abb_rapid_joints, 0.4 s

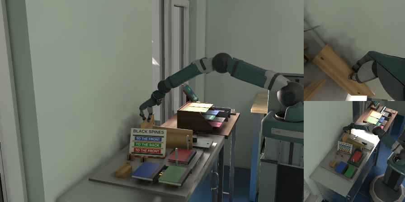R joints 93 63 57 22 -17, 26 -761 147, -18 -4 -98, 19 -98 0, 0, tips 15 40 125, 20 54 126, 5 56 125. Torso joints 792. Base. Camera 1533 191 667, -83 -51 -22, -52 86 -2
MoveAbsJ [92.9,62.7,57.1,21.8,-17.3], vmax, fine, tool0;
g_MoveTo 0.5;
Set_thumb [14.7,39.6,124.8];
Set_index [20.1,54.5,126.1];
Set_middle [4.5,55.7,124.9];
Set_torso [791.7];
Set_base [0.0,0.0,0.0];

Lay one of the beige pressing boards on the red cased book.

MoveAbsJ [93.5,53.6,59.2,28.6,-10.8], vmax, fine, tool0;
g_MoveTo 0.0;
Set_thumb [18.2,63.3,115.0];
Set_index [19.6,38.7,119.3];
Set_middle [4.8,48.7,121.5];
Set_base [0.2,0.0,0.0];
